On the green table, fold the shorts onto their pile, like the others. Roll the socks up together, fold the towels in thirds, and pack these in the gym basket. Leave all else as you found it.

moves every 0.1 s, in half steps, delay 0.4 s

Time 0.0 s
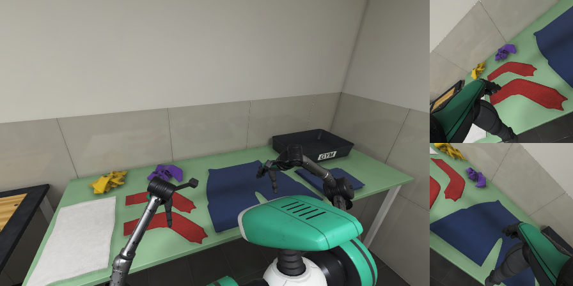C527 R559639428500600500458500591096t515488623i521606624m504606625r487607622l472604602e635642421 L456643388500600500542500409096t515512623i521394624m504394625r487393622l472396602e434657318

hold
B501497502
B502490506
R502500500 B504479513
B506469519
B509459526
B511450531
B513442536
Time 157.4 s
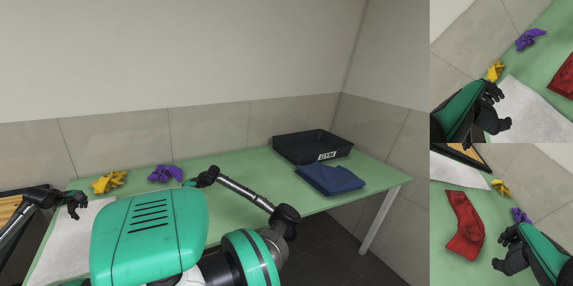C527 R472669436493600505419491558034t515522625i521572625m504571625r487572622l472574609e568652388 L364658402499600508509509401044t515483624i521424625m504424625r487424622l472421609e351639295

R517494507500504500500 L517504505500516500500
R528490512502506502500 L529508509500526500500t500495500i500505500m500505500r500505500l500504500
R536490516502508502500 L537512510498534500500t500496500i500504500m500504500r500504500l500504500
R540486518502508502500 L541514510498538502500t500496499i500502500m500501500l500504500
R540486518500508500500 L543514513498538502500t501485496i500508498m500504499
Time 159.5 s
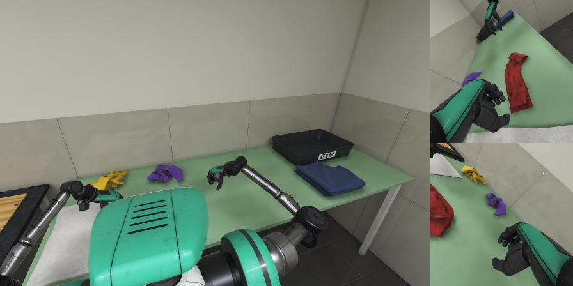C527 R504659450491599511436486576034t515522625i521572625m504571625r487572622l472574609e584642376 L396670411504600503419505441028t515475624i521432625m504431626r487431622l472429609e358649320

R513496506 L508514501500508502500
hold
hold
hold
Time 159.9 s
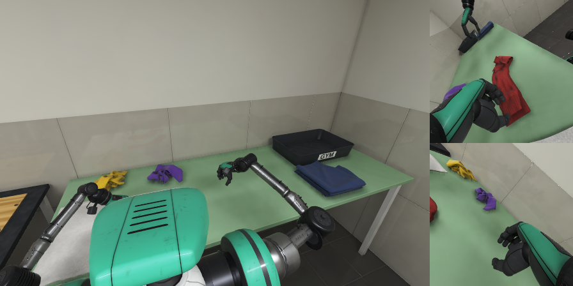C527 R515657457490599513442483580034t515522625i521572625m504571625r487572622l472574609e588639372 L403681413502600501407503462028t515475624i521432625m504431626r487431622l472429609e363654327

L500502498500498500500
L503510494500496498500
L503518492500494498500
L505520491
L505520493500496500500
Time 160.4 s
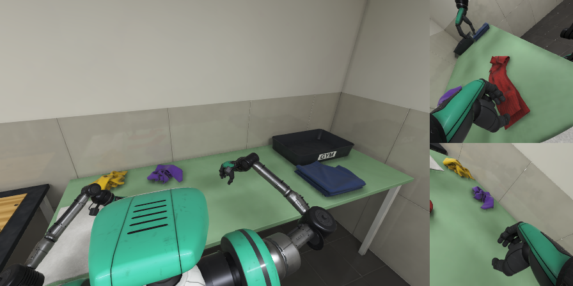C527 R517656458490599514443483581034t515522625i521572625m504571625r487572622l472574609e588639371 L404683413502600501406502466028t515475624i521432625m504431626r487431622l472429609e363654329

L505520493500494500500
L505516493
L503512494
L500508498
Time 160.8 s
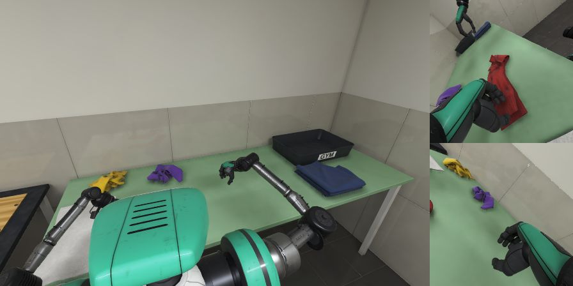C527 R517656458490599514443483581034t515522625i521572625m504571625r487572622l472574609e588639371 L405686412503600501407503463028t515475624i521432625m504431626r487431622l472429609e363656326

L500508500
R500500500 L500508500
L500510500i500499500
hold
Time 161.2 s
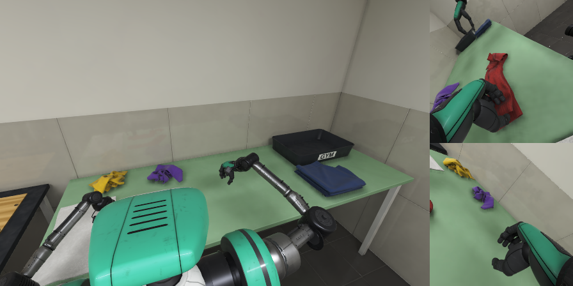C527 R517656458490599514443483581034t515522625i521572625m504571625r487572622l472574609e588639371 L406689411502600501408503460028t515475624i521432625m504431626r487431622l472429609e362657324

hold
hold
Li500498501
hold
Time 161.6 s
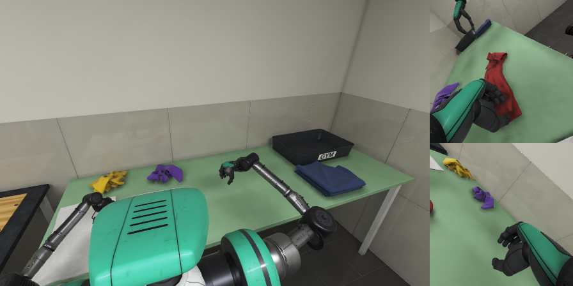C527 R517656458490599514443483581034t515522625i521572625m504571625r487572622l472574609e588639371 L406690411503600502408503460028t515475624i521433625m504432625r487431622l472429609e362658324

Lm500499500
L500510500
hold
L500508500i500497501
Lt500499500
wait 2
Lt500495500i500505500m500504500r500505500l500505500
L502508500
L504508501t500495500i500506500m500504500r500505500l500505500
L504510503t500495500i500506500m500504501r500505500l500506500
L504508503t500495500i500506500m500504501r500505500l500506500
L504510501t500495500i500507500m500505500r500505500l500506500
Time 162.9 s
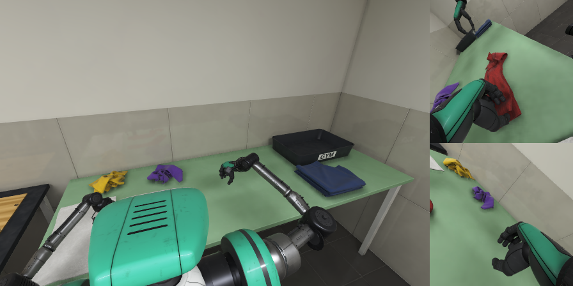C527 R517656458490599514443483581034t515522625i521572625m504571625r487572622l472574609e588639371 L406690411503600502408504460025t515473624i521434626m504433625r487433622l472430610e362658324

L504510501t500495500i500507500m500506500r500505500l500506500
L504510501t500495500i500508499m500505500r500505500l500506500
L504510501t500494500i500503499m500505500r500506500l500506500
L504510501t500493499m500506499r500506500l500506500
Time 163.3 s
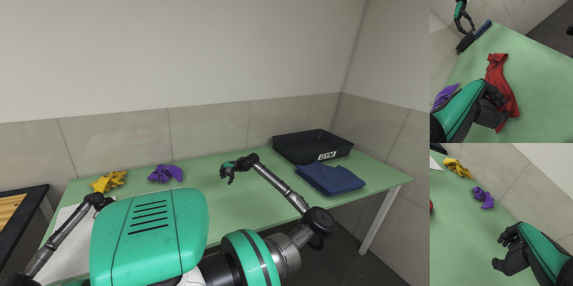C527 R517656458490599514443483581034t515522625i521572625m504571625r487572622l472574609e588639371 L408690411503600502408504460013t515467625i521440626m504439626r487440622l472438610e363658325

L502508500t501491499m500506499r500506500l500505499
Lt501496499m500506500r500505500
Lm500504500
L500510500t502482494i499508497m501505497
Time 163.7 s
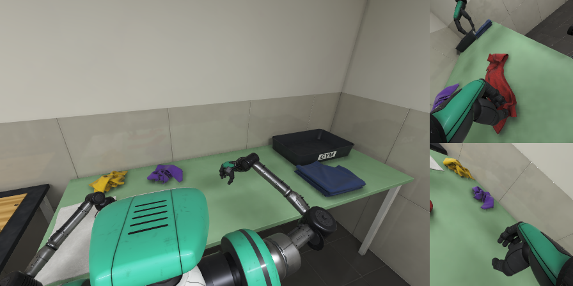C527 R517656458490599514443483581034t515522625i521572625m504571625r487572622l472574609e588639371 L409690412503600502408504460004t514464625i521446626m504444626r487446622l472446610e363658325

Lt504468486i499515494m501508495
Lt505459479i498520491m501511494
L500508498i498519491m501511494
hold
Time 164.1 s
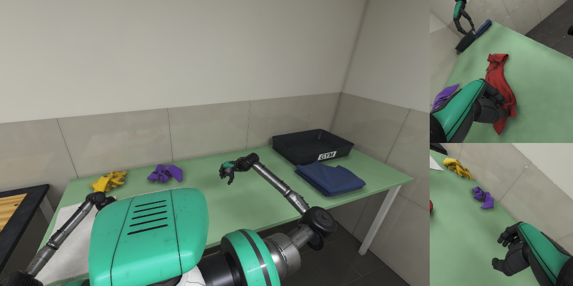C527 R517656458490599514443483581034t515522625i521572625m504571625r487572622l472574609e588639371 L409690412503600502408503460002t514463626i521446626m504448627r487453622l472451609e363658326

hold
L500508500498500500500
hold
hold
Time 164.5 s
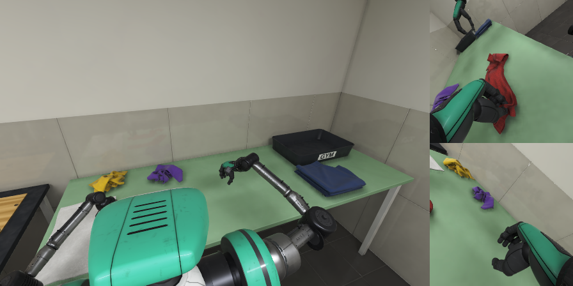C527 R517656458490599514443483581034t515522625i521572625m504571625r487572622l472574609e588639371 L409690412503600502408503460000t515459625i523447625m504447626r487453622l472451609e363658326

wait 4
L502504500497500506500
L504500501494500511500
L508494503491500517500
L511488506490500523500
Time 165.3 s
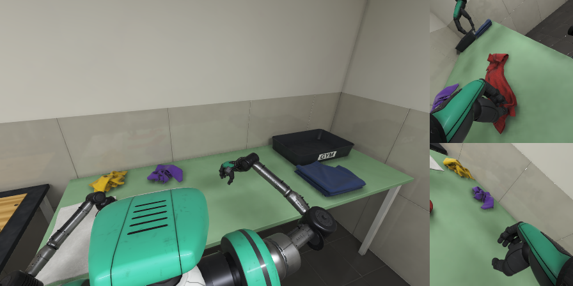C527 R517656458490599514443483581034t515522625i521572625m504571625r487572622l472574609e588639371 L409690412503600501408503460000t515459625i522447626m505447626r487453622l472451609e363658326

L513484506490500525500
L513482506488500526500
L514484504488500524500
L515486506490500525500
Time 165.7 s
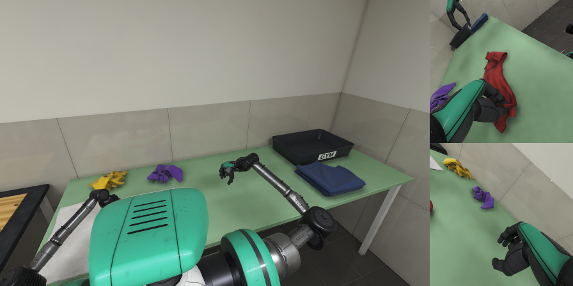C527 R517656458490599514443483581034t515522625i521572625m504571625r487572622l472574609e588639371 L409689412495600497408494460000t515458625i522447626m505447626r487453622l472451609e364657328

L517492507490500525500
L517494507488500526500
L519496507488500526500
L519496509490500525500
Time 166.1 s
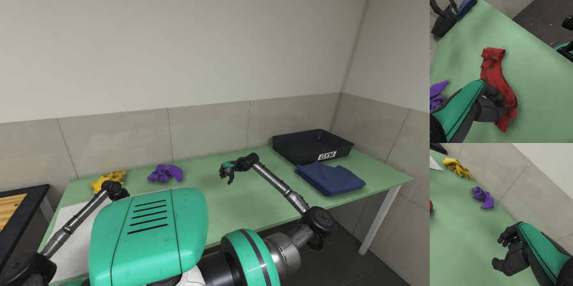C527 R517656458490599514443483581034t515522625i521572625m504571625r487572622l472574609e588639371 L411686413477597489411475462000t515458625i522446626m505446626r487453622l472451609e368652336

L519498507490500525500
L519500507490500525500
L521504507490500525500
L521510509490500523500
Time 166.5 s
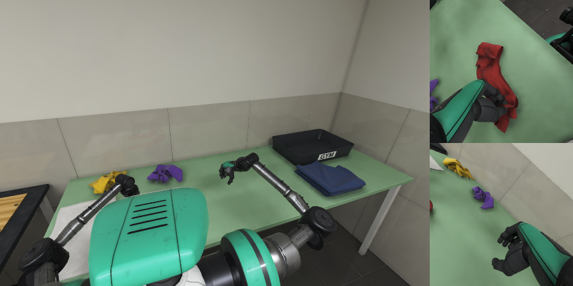C527 R517656458490599514443483581034t515522625i521572625m504571625r487572622l472574609e588639371 L414685414460590482418456464000t515458625i522446626m505446626r487453622l472451609e374648344

L521512509491500521500
L519514507491500521500e541486525
L516510504494502515500e529484519
L510506504496500510500e517486509
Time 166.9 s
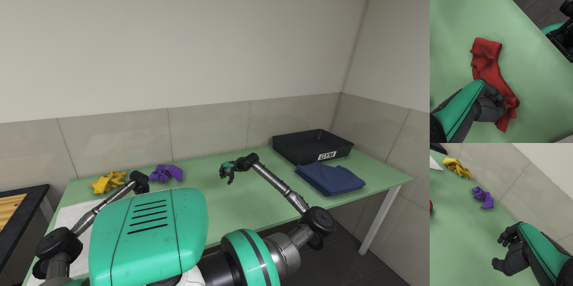C527 R517656458490599514443483581034t515522625i521572625m504571625r487572622l472574609e588639371 L417685416445580476427440468000t515457625i522446626m505446626r487453622l472451609e382644351

L504504503499500504500e507494505
Le502496500
hold
hold
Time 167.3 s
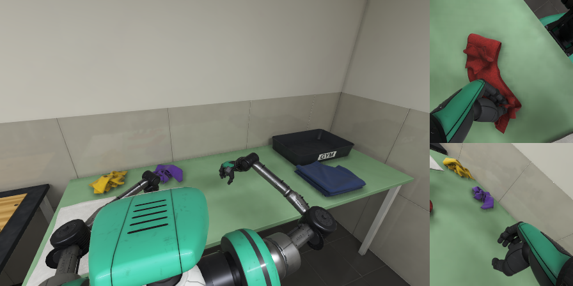C527 R517656458490599514443483581034t515522625i521572625m504571625r487572622l472574609e588639371 L421687417436571472434430472000t515457624i522446626m505446626r487453622l472451609e390642357

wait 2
L506498501
L512498504
L515496506
L513496506
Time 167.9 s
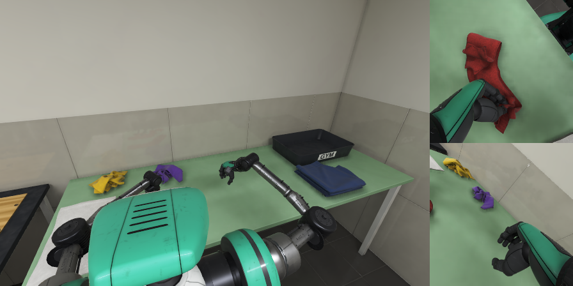C527 R517656458490599514443483581034t515522625i521572625m504571625r487572622l472574609e588639371 L421687417435570472435429472000t515457624i522446626m505446626r487453622l472451609e391641357

L510498504
hold
hold
hold
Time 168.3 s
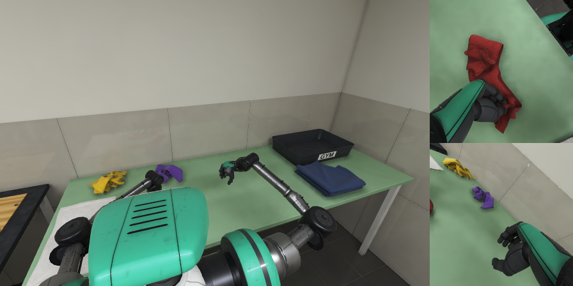C527 R517656458490599514443483581034t515522625i521572625m504571625r487572622l472574609e588639371 L423687418435570472435429472000t515457624i522446626m505446626r487453622l472451609e392641358

L500498498
L500494498t504473485i497514493m499507495r500495500l499496501
L500494500t502497496i498497498m499493498r499487501l497486502
L500492500503502496500t501522501i499483500m499480500r499475501l499474501
L500486500506502485500t502529501i501479500m500482500r500474501
L500480500512500474500t501527501i501480500m500484500r501484499
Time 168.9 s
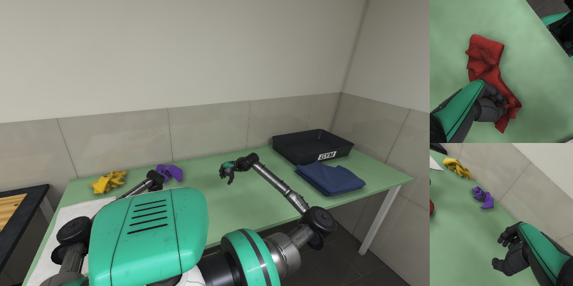C527 R517656458490599514443483581034t515522625i521572625m504571625r487572622l472574609e588639371 L424687419435570472435429472000t515457624i522446626m505446626r487453622l472451609e393640359

L500476500515500470500t500512500i500491500m501489500r501492498l502493499
L498474500512500472500t500503500m500495500
L498474500510500473500m500499500
L498476498510500473500t500499500m500502500
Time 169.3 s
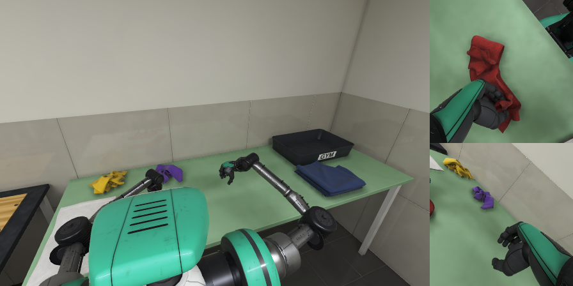C527 R517656458490599514443483581034t515522625i521572625m504571625r487572622l472574609e588639371 L424685419438574474432432471028t515473624i521431625m504430625r486429623l470427610e391640358

L496476497512500474500
L492478497512500476500m500501500
L489482494510500475500
L485484492510500475500
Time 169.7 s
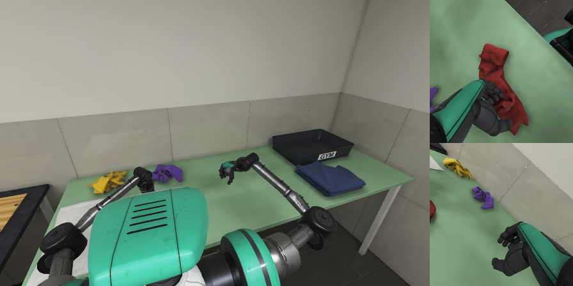C527 R517656458490599514443483581034t515522625i521572625m504571625r487572622l472574609e588639371 L424681419454587481420450466049t515485624i521422625m504421625r487422621l472420609e384642353

L479488491510500475500
L477488490510500475500e465514462
L475490490510500473500e466514460
L476490488510500473500
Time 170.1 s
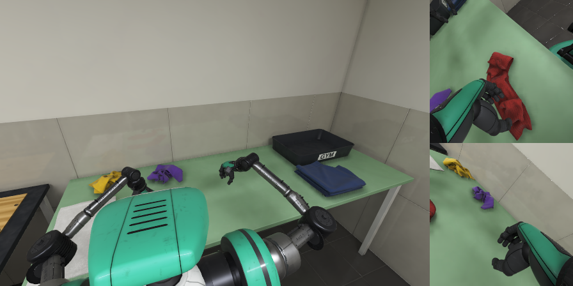C527 R517656458490599514443483581034t515522625i521572625m504571625r487572622l472574609e588639371 L424677419470595488413468463047t515484624i521422625m504422625r487421621l472420609e377645348

L476492488510500475500
L476492488510500475500
L475498490510500475500
L477504490510500473500
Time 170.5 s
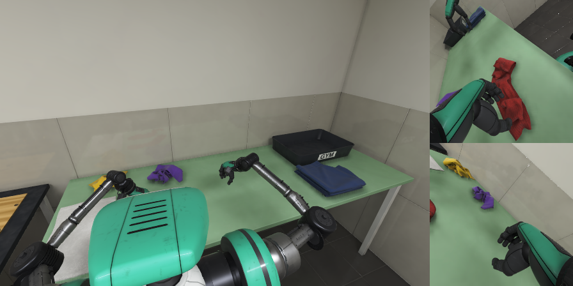C527 R517656458490599514443483581034t515522625i521572625m504571625r487572622l472574609e588639371 L420674417488599495409487461047t515484624i521422625m504422625r487421621l472420609e370648341

L477510490512500474500
L478516488510500475500
L483514491507500483500
L491510495504500488500
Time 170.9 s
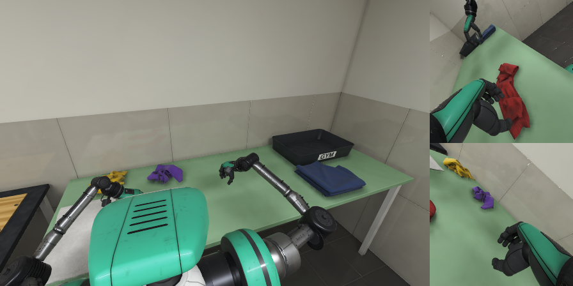C527 R517656458490599514443483581034t515522625i521572625m504571625r487572622l472574609e588639371 L416673415505600503408506461047t515484624i521422625m504422625r487421621l472420609e365653332

L496504499
hold
hold
hold
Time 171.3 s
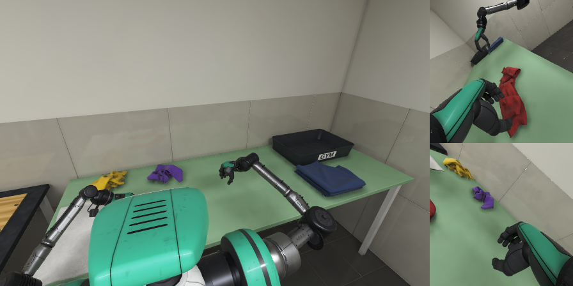C527 R517656458490599514443483581034t515522625i521572625m504571625r487572622l472574609e588639371 L412676414522597510411524462047t515484624i521422625m504422625r487421621l472420609e363658325

L496502497503500496500
L493506495505500491500
L487512492506500485500
L485516492507500481500
L483516493509500479500
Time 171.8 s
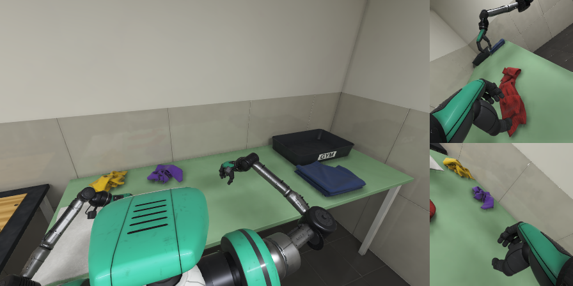C527 R517656458490599514443483581034t515522625i521572625m504571625r487572622l472574609e588639371 L412676414524597510411526462047t515484624i521422625m504422625r487421621l472420609e363659324

L483518493510500477500
L483518493510500477500
L483518491509500479500
L483516491509500479500
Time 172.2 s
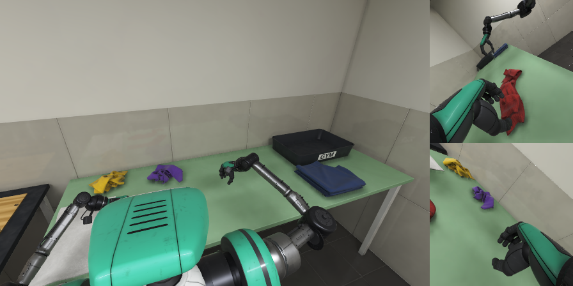C527 R517656458490599514443483581034t515522625i521572625m504571625r487572622l472574609e588639371 L410678413533593514414536463047t515484624i521422625m504422625r487421621l472420609e362662320

L483516491507500479500
L487514494506500485500e504512488
L492510497504502490500
hold
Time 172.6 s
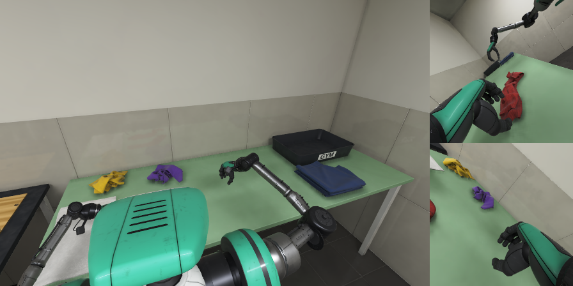C527 R517656458490599514443483581034t515522625i521572625m504571625r487572622l472574609e588639371 L407681411547586521421551466047t515484624i521422625m504422625r487421621l472420609e363667315

L500502498500500498500
hold
hold
L500498500
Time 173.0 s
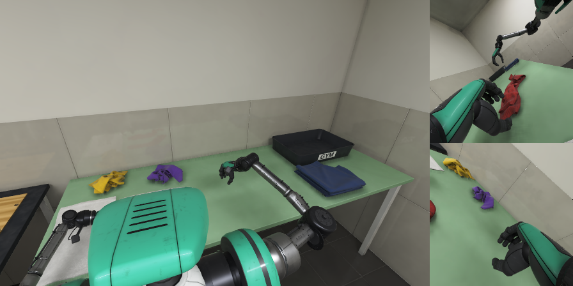C527 R517656458490599514443483581034t515522625i521572625m504571625r487572622l472574609e588639371 L405684410556579525427561469047t515484624i521422625m504422625r487421621l472420609e364670312

hold
L502498500500500502500t500497500i500503500m500503500r500502500l500502500
L506496503497500506500t500495500i500505500m500505500r500505500l500504500
L507492505494500511500i500505500m500505500l500504500
L513486508491500519500t499500500i500501500m500499500r500504500l500504500
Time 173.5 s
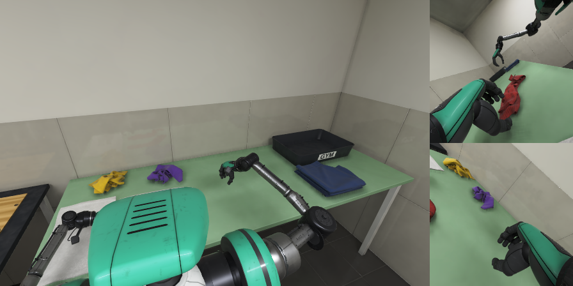C527 R517656458490599514443483581034t515522625i521572625m504571625r487572622l472574609e588639371 L405684410557579525428562469047t515484624i521422625m504422625r487421621l472420609e364670312

L519482511490500525500t500491498i500505499m500502499
L521482511488500526500t500499500i500502500m500502500
L521484511488500528500t500494499i500504499m500502500
L520486513488500528500t501486497i500508498m500504499
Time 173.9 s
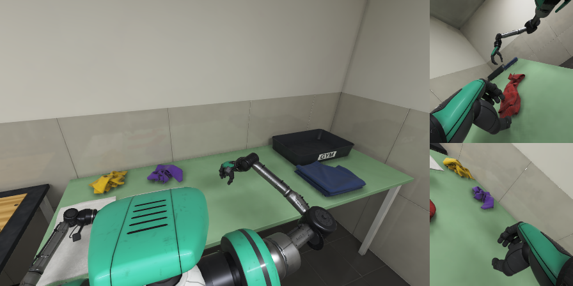C527 R517656458490599514443483581034t515522625i521572625m504571625r487572622l472574609e588639371 L406683411552582522425557467038t515480624i521427625m504427625r487426621l472424609e364669313

L522490514489500529500t500501500i500499500m500500501
L524496512490500527500t500506502m500499501
L524500512488500526500t499509502
L524504512488500528500
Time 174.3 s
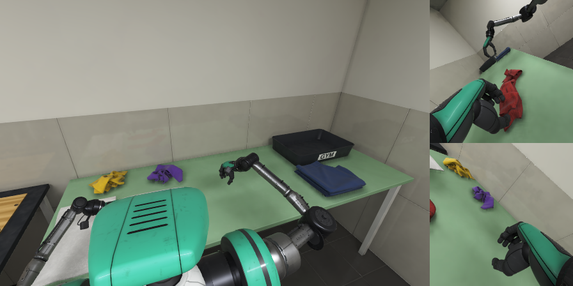C527 R517656458490599514443483581034t515522625i521572625m504571625r487572622l472574609e588639371 L409681413535592515415538464030t515475623i521431625m504429625r487428621l472426609e363664319

L522510512490500527500
L517520509493500519500e508486524
L509528505496500512500
L504524503
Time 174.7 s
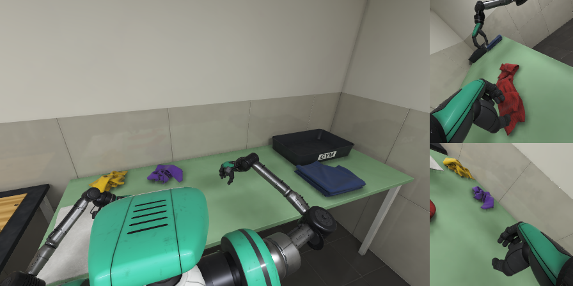C527 R517656458490599514443483581034t515522625i521572625m504571625r487572622l472574609e588639371 L413681415517598507410518461033t515477624i521429625m504428626r487428621l472426609e364659326

L502516500
L502508498500500500500
hold
L500500500
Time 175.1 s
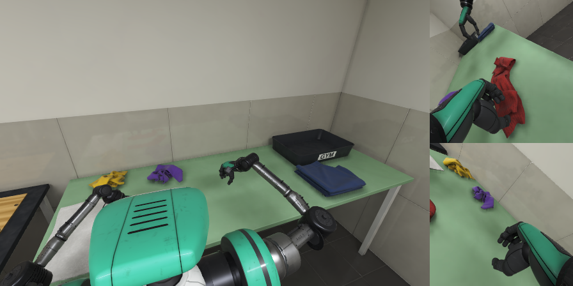C527 R517656458490599514443483581034t515522625i521572625m504571625r487572622l472574609e588639371 L416685417505600502408505461034t515478624i521429625m504428626r487428621l472426609e366656332

hold
L500498500
hold
hold
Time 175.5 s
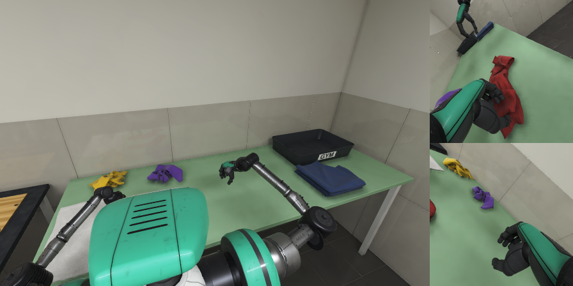C527 R517656458490599514443483581034t515522625i521572625m504571625r487572622l472574609e588639371 L416687417504600502408505461034t515478624i521429625m504428626r487428621l472426609e367657332

L500498500
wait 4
L500500498
L500502498
hold
L500502500
L500502500
L500502500
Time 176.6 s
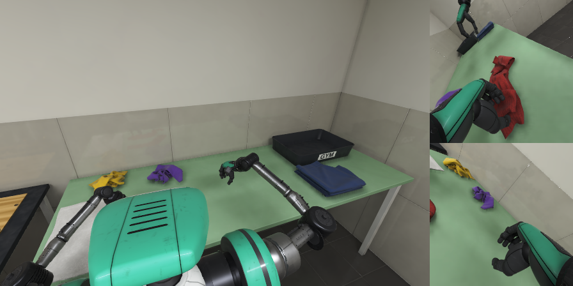C527 R517656458490599514443483581034t515522625i521572625m504571625r487572622l472574609e588639371 L416686417505600502408505461034t515478624i521429625m504428626r487428621l472426609e367657332

L500502500
hold
hold
hold
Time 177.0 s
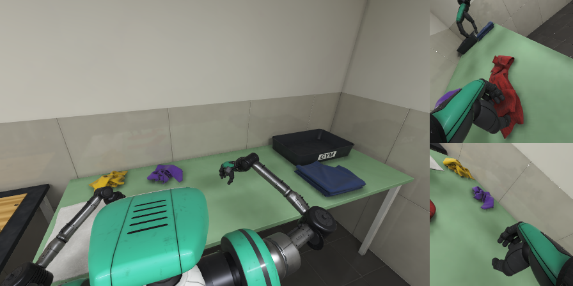C527 R517656458490599514443483581034t515522625i521572625m504571625r487572622l472574609e588639371 L416687417505600502408505461034t515478624i521429625m504428626r487428621l472426609e367657332

L498500498t500496500i500503500m500504500r500503500l500504500
L494500497t500495500m500505500r500504500l500505500
L491500495t500495500i500504500m500506500r500504500l500505500
L487498494t500496500i500504501m500505500r500504500l500504500
L487498494t500497500r500504500
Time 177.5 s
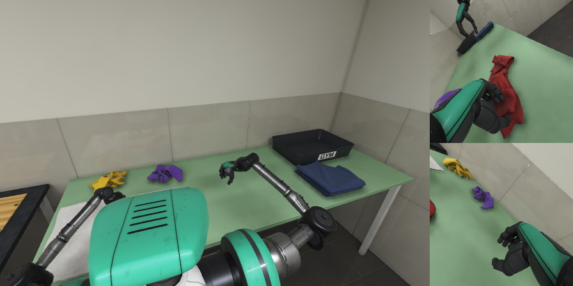C527 R517656458490599514443483581034t515522625i521572625m504571625r487572622l472574609e588639371 L416687417505600502408505461034t515478624i521429625m504429626r487428621l472426609e367657332

L487500494i500501500r500506500l500504500
L487502494i500502500m500500499l500504500
L487502494r500500501l500500499
L487500494r500498500l500498500
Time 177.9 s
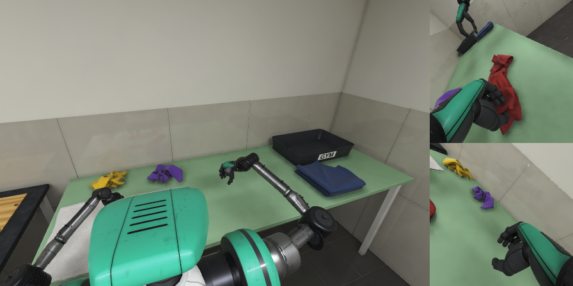C527 R517656458490599514443483581034t515522625i521572625m504571625r487572622l472574609e588639371 L414687416505600502408505461022t515472624i521434626m504436626r487433621l472433609e366657331

L489502494m500500501
L489502494
L487502494
L489500494
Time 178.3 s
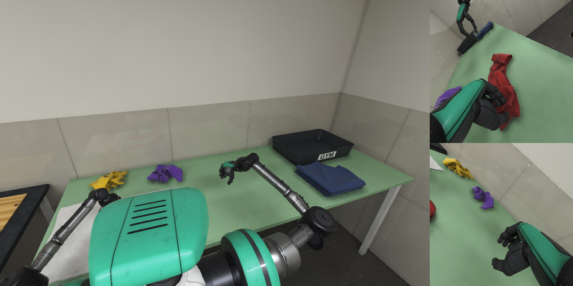C527 R517656458490599514443483581034t515522625i521572625m504571625r487572622l472574609e588639371 L411688415505600502408505461020t515470624i521436626m504436625r487437622l472435609e365657329

L492500497
hold
hold
hold
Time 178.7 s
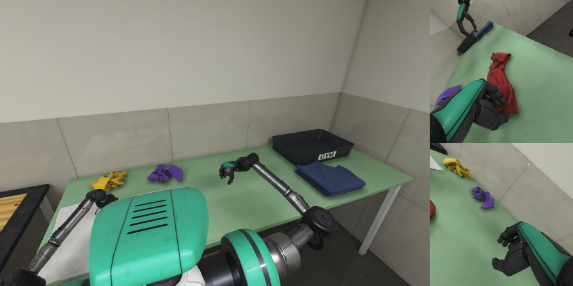C527 R517656458490599514443483581034t515522625i521572625m504571625r487572622l472574609e588639371 L409688414505600502408505461019t515470624i521436626m504436626r487436621l472434609e364658327

L506502501
L510506504
L508508503
L502508502
L500506500
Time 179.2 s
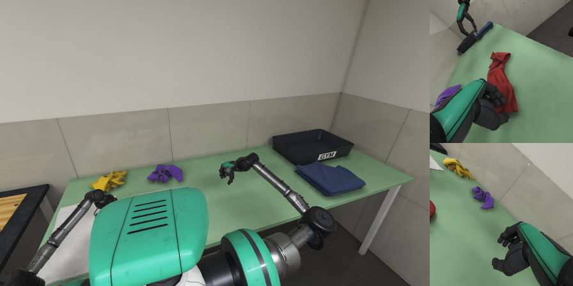C527 R517656458490599514443483581034t515522625i521572625m504571625r487572622l472574609e588639371 L408688414505600502408505461019t515470624i521436626m504436626r487436621l472434609e364658327

hold
L494500497
L487500494i500500499
L483500491m500500499
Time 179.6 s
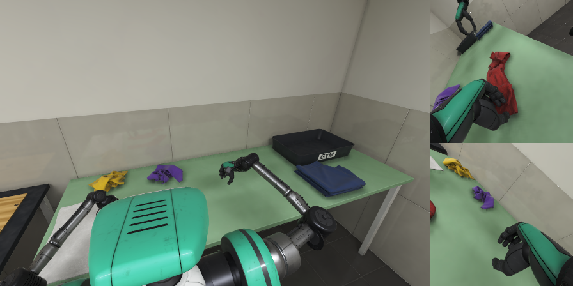C527 R517656458490599514443483581034t515522625i521572625m504571625r487572622l472574609e588639371 L409690414505600502408505461019t515470624i521436626m504436626r487436621l472434609e364658327

L483500491
L483500491
L483500493
L483500493
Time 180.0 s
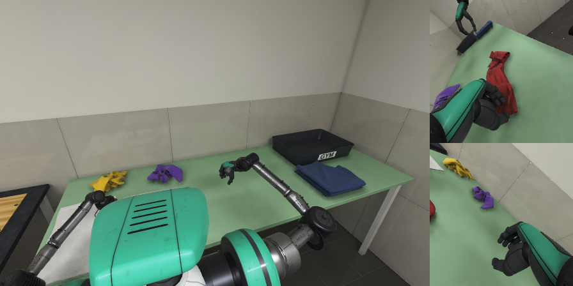C527 R517656458490599514443483581034t515522625i521572625m504571625r487572622l472574609e588639371 L408690413505600502408505461019t515470624i521437625m504436626r487436621l472434609e364658327

L485500492
L483500491m500499501
L485496494
L488480496
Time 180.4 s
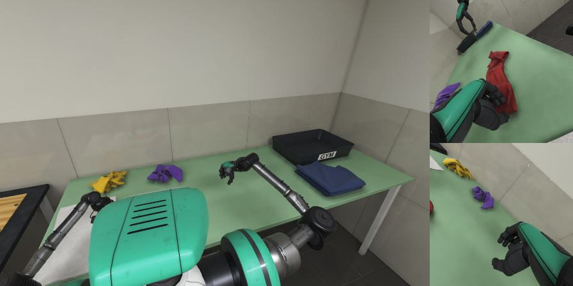C527 R517656458490599514443483581034t515522625i521572625m504571625r487572622l472574609e588639371 L404690412505600502408505461019t515470624i521436625m504436625r487436621l472434609e363658325

L494460497500498500500
L487438492500492500500m500501500
L474430484500486500500
L455436475500476498500e474470460
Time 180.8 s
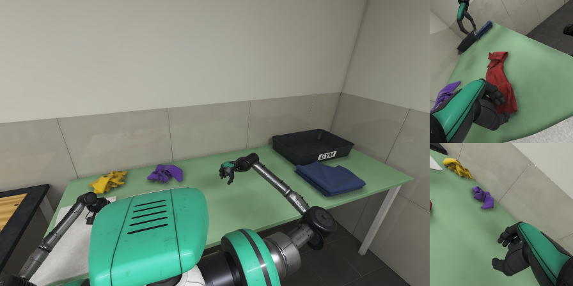C527 R517656458490599514443483581034t515522625i521572625m504571625r487572622l472574609e588639371 L401690411505600502408505461020t515470624i521436625m504435626r487436621l472434609e362658323

L440452468500468498500e469472441
L431462463502464498500
L431464463502464498500
L431462463500464498500
